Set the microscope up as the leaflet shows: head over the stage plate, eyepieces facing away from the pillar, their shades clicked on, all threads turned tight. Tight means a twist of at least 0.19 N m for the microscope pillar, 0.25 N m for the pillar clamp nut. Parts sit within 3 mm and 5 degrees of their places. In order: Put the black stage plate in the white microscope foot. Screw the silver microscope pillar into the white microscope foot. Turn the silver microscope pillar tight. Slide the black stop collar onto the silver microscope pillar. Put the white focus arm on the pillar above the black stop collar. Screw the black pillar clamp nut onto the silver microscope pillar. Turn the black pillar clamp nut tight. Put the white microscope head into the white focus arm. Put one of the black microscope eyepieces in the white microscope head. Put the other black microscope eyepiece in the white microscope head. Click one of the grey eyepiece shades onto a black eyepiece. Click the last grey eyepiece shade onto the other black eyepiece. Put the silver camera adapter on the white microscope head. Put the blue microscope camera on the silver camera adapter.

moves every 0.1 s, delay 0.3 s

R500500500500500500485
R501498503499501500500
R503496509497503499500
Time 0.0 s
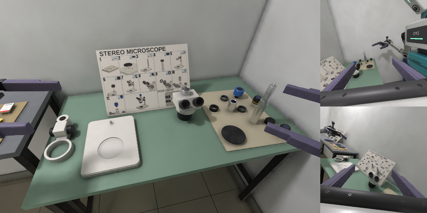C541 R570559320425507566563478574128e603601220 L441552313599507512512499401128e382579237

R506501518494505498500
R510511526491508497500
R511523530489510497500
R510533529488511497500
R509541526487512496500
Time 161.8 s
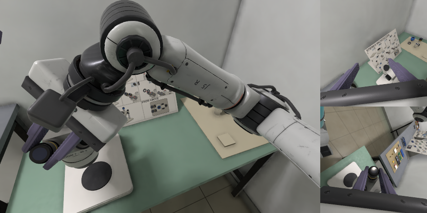C541 R447562288432572490430439536035e553555311 L415521326519565574597500475103e369531235

hold
hold
hold
R501499500
R506495501
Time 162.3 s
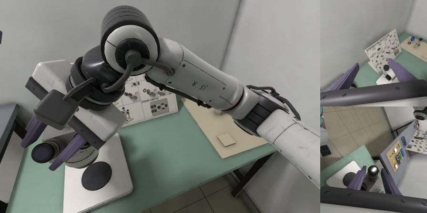C541 R446563289432572490430439536052e553556311 L415521326519565574597500475103e369531235

R513488502
R524481508500501500500
R535478515499503501503
R542480522498505502500 L500500500
R545485526497508503500
R546490530495512504500 L500500500500499500500
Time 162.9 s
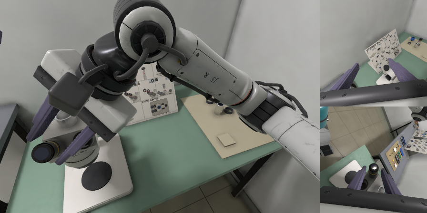C541 R452558291432572490430439537052e557553312 L415521326519565574597500475103e369531235

R546494532494515505500e546515487
R545499532494516505500e545517483
R545502532493516506500e546514478
R545504532493517506500
R545507533494518506500
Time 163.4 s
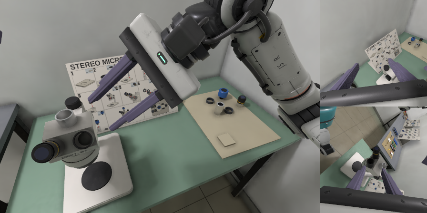C541 R476550306426567499443437553055e581556309 L415521326519564574597500475103e369531235

R544510532494517506500
R544512532493517506500
R544513533493517506500
R543515533494517506500
R543517532494517506500
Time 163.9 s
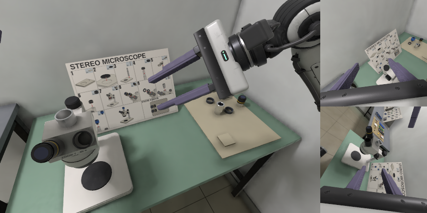C541 R501553324420558516471440574055e606564293 L415521326519564574597500475103e369531235

R543518532494518506500
R543519532494518505500e519500469
R543521531494517505500e514501473
R543522531493517506500
R543523531493518506500
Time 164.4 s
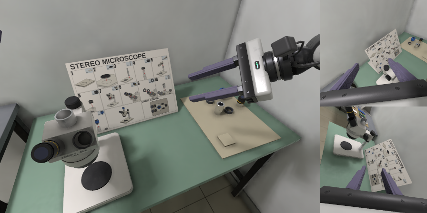C541 R524561342422552535504448586055e623565274 L415521326519564574597500475103e369531235

R542524531494518506500
R542524530494518506500
R543525530494518506500
R542526530494517506500
R542526530494517506500
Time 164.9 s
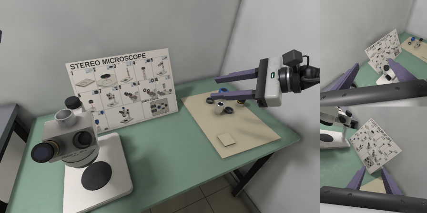C541 R548573359431549553537462584055e629566261 L415521326519565574597500476103e369531235

R542527529493518506500
R542527529493518505500
R543526529494518505500
R543526529494518506500e491511509
R543526529494518506500e489511512
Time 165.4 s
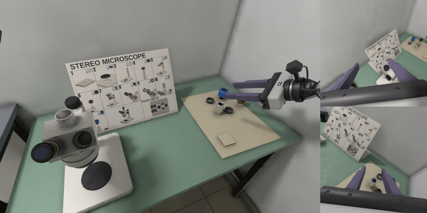C541 R571587375444549567567478571055e628570259 L415521326519565574597500476103e369531235

R542525528494517506500e488509515
R540521526494516505500
R530516520495513503500
R520509514497509502500
R510504507
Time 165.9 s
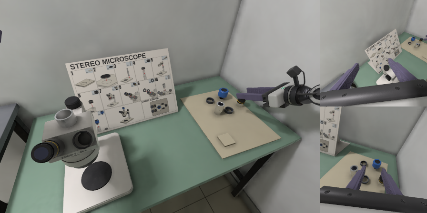C541 R594602391462552576588494548055e623575265 L415521326519565574597500476103e369531235

R503501502
hold
hold
R499505502
R498511504500501500500
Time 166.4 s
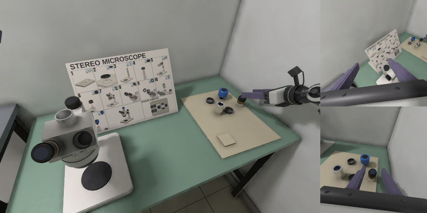C541 R604607397470555578593500536055e620575270 L415521326519565574597500476103e369531235

R497517507
R497520509
R496519509
R497516508
R498512507
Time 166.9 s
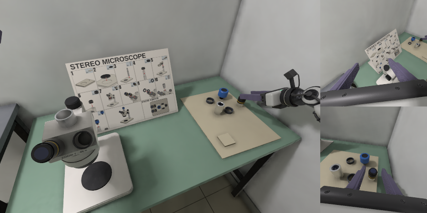C541 R603611399471555578594500535055e618577271 L415521326519565574597500476103e369531235

R499509504
R500504502
hold
hold
R500500500501500500460
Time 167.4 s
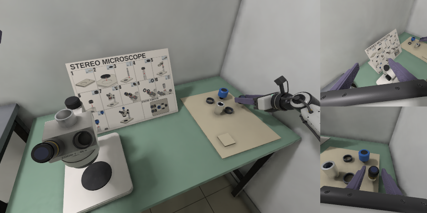C541 R602619403471555578594500535055e613580275 L415521326519565574597500476103e369531235

R500500500501500500460
R499500500500500500460
hold
R500499500500500500462
hold
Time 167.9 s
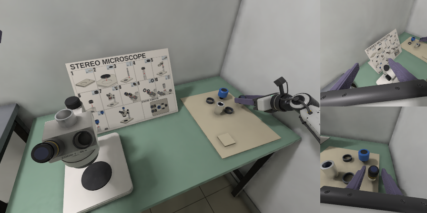C541 R602619403471554579594500535049e613580275 L415521326519565574597500476103e369531235

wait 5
R500492500
R498483500
R490471497500499500500
R481462494501497499500
R471459490502494498500
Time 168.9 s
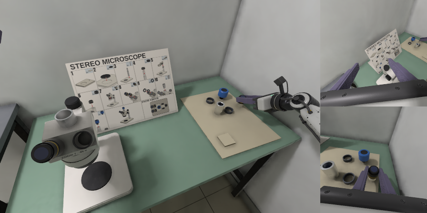C541 R601618403471554579594500535035e613580275 L415521326519565574597500476103e369531235

R464460486504491498500e509494493
R461463482505488497500
R459466479506485497500
R458467477506484496500
R458469475506483496500
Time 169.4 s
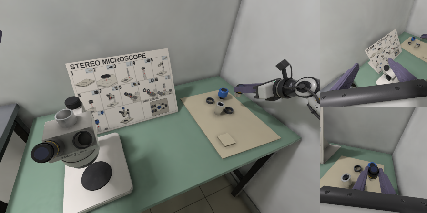C541 R590599399467553578591496542035e619575272 L415521326519565574597500476103e369531235

R457471473507483496500
R457473471507483496500
R457474469507483496500
R458475468507483496500
R458478466507483496500e499500501
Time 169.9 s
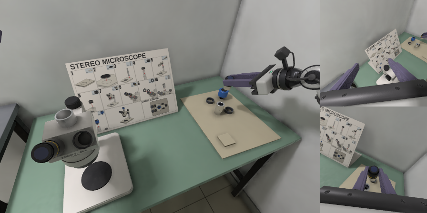C541 R567581386449547572575483564035e623571269 L415521326519565574597500476103e369531235

R458479465507483496500
R458480464506483496500
R459481464506483496500
R459482463507483496500
R459483462507483496500
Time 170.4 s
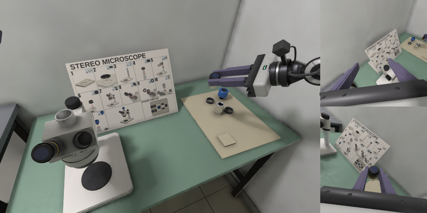C541 R544569368432544559550468581035e624570268 L415521326519565574597500476103e369531235

R460484461506483496500
R460485460506483496500
R461487460507483496500
R461488460507483496500
R461488459506484496500
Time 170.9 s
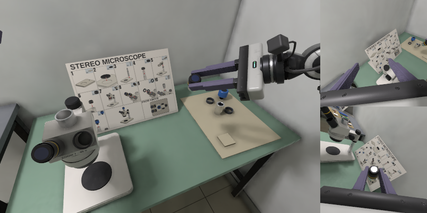C541 R522559347420544541520455587035e621569274 L415521326519565574597500476103e369531235

R461489458506484495500
R462491458507483495500
R463492458507483496500
R463493458506483496500
R462494458506484496500
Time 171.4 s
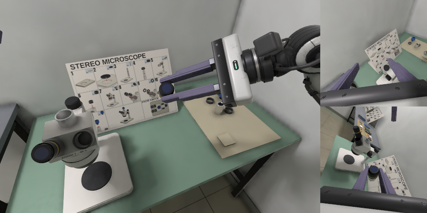C541 R502553327415546523492445583035e611568287 L415521326519565574597500476103e369531235

R462496458507484496500
R462499459507484496500
R463502462506484496500
R465505467505485497500
R474508480504489498500
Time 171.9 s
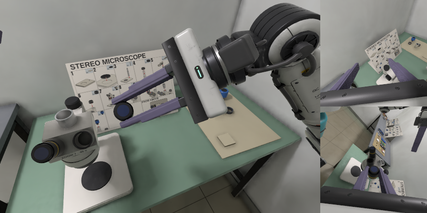C541 R480549301415553501460436566035e592564302 L415521326519565574597500476103e369531235

R484509493503493499500
R493506499
R499502500500499500500
hold
hold
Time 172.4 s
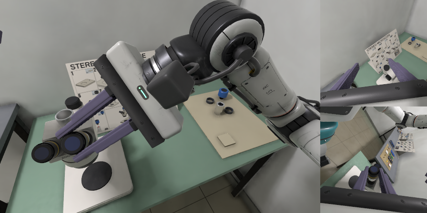C541 R464553287420559486443434548035e574561309 L415521326519565574597500476103e369531235

R499504505
R498509509
R497511510
R497510509
R497508508
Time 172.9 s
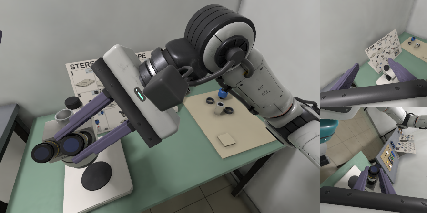C541 R464553287420559486442434548035e574562308 L415521326519565574597500476103e369531235

R497507507
R498505505
R499504505
hold
hold
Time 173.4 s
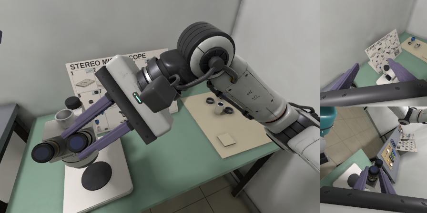C541 R462559292420559485442434548035e575565307 L415521326519565574597500476103e369531235

hold
R499503504
R498506507
R498506506
R498504504501500500517
R499502503
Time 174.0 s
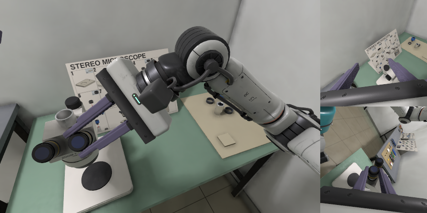C541 R461560293420559485442434548035e575566307 L415521326519565574597500476103e369531235

hold
R500500501500501500500
hold
hold
R501499500e499503499
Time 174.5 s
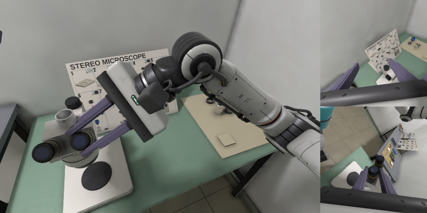C541 R460563296420559486442433547047e575567306 L415521326519565574597500476103e369531235

R507495501
R514492503
R525491509499501500500
R535494515498502500505
R542501522497505501500
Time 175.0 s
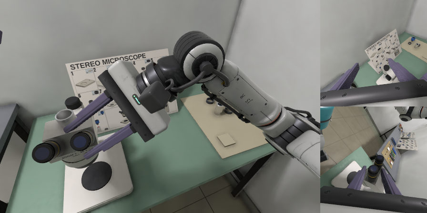C541 R462562296420559486442434548052e575568306 L415521326519565574597500476103e369531235

R545508527496508501500
R545513530493511501500
R544515531492514501500
R543517532491515501500
R543519532491515501500
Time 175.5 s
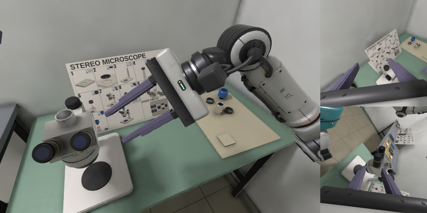C541 R481561306419557490447435555057e593569299 L415521326519564574597500476103e369531234

R542519533491515501500
R542519533491516501500
R542520533492516501500
R542521533492515502500
R542522533491515502500
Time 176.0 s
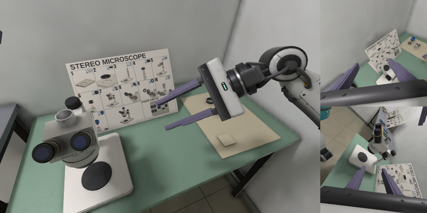C541 R504570323416555503467445577057e614570283 L415521326519564574597500475103e369531234

R542522533491516501500
R542522533491516501500
R542522532491516501500
R542522533492516501500
R543523533492516501500
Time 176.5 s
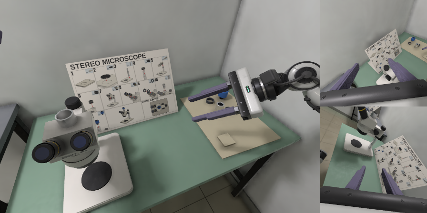C541 R527581342418554519494458591057e624567270 L415521326519565574597500476103e369531234

R542523532491516501500
R542523532491516501500
R542523533492515501500
R542524533492516501500
R542524532491516501500
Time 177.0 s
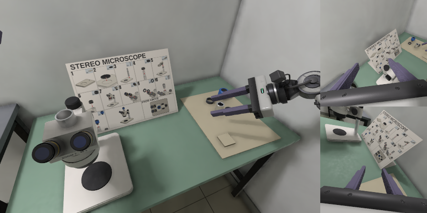C541 R551594359424556533522475594057e626567267 L415521326519565574597500476103e369531235

R542524532491516501500
R541524532492516501500
R539522530492515500500
R530517522494511500500
R519511515496508500500
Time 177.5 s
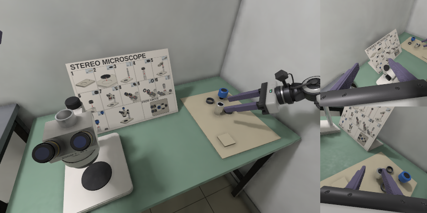C541 R571605375432560543547489588057e622569273 L415521326519565574597500476103e369531235

R509506507
R503501503
hold
hold
R498505501
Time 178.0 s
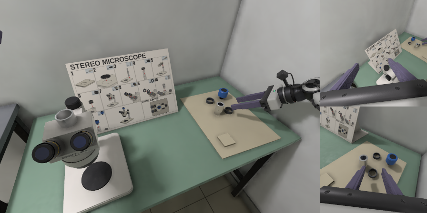C541 R587615388441564549564500577057e617569280 L415521326519565574597500476103e369531235

R496510503
R493516504
R492519506
R493518506
R494515505
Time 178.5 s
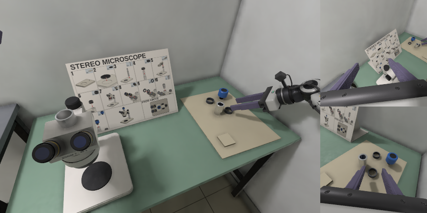C541 R587617388441564549564500577057e616570281 L415521326519565574597500476103e369531235

R496511503
R497508502
R499504501
hold
hold
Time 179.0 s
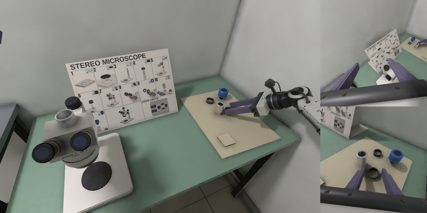C541 R583625391441564549564500577057e611573284 L415521326519565574597500476103e369531235

R501500500500500499460
R500500500500500499460
R500500500500500500460
R500501500500500500460
R500501500500500500490
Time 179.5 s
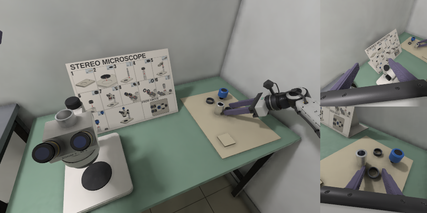C541 R583626391442565549564499577053e610573284 L415521326519565574597500476103e369531235

R500501500500500500490
R500501500500500500490
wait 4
R500493500
R500485500
R500478500
R500474500
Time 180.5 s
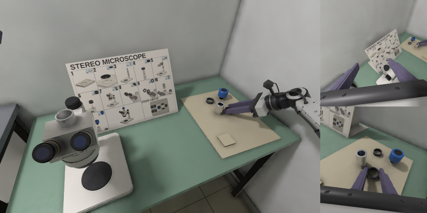C541 R583626391442565549564499577039e610573284 L415521326519565574597500476103e369531235

R499471500
R496468500500499501500
R488462498501498500500e506492499
R480456495502496500500
R471456491503494499500
